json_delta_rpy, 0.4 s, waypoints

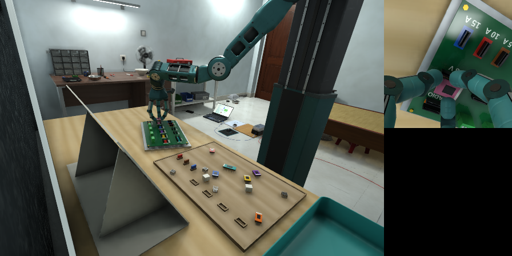R 428 -332 48, -5 5 -100, 17 98 4, 20, tips 0 -16 152, 10 6 154, -24 14 152. Base. Camera 681 582 400, -40 -83 -39, -91 41 7

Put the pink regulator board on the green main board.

{"arm": {"position": {"x": 0.2, "y": 0.4, "z": -6.1}, "rotation": {"roll": 0.3, "pitch": 0.2, "yaw": 0.0}, "grip": 0.03, "thumb": {"thumb_x": 0.0, "thumb_y": 2.0, "thumb_z": -0.4}, "index": {"index_x": -4.8, "index_y": -2.9, "index_z": -2.6}, "middle": {"middle_x": 5.1, "middle_y": -3.1, "middle_z": -1.5}}}
